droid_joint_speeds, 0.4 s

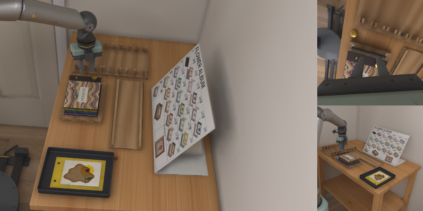R joints -40 24 -11 90 5 65 96, 492 284 84, 0 0 -100, 92 38 0, 31. Torso joints 331. Camera 633 -842 1093, 10 69 -72, 99 -1 13

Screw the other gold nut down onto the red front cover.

[0.21, -0.08, 0.41, 0.10, -0.19, -0.04, -1.83, 0.72, 0.000]
